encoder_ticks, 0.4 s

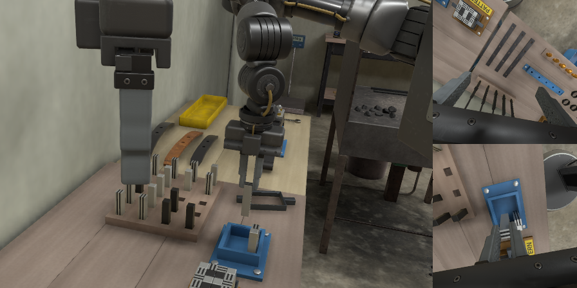R joints 104 34 -115 133 -70 -3 118, 395 -233 165, 0 0 -100, -92 38 0, 16. L joints 128 4 -130 66 -75 48 145, 614 156 406, 0 0 -100, 0 100 0, 110. Torso joints 802. Base. Camera 608 494 537, -17 -91 -36, -98 16 8
3231,2439,735,3556,1257,2015,3386,16,3502,2098,573,2797,1200,2600,3692,110,802,0,0,2048

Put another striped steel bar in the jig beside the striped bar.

3212,2424,733,3577,1258,1988,3422,12,3502,2100,573,2798,1200,2599,3692,110,802,0,0,2048
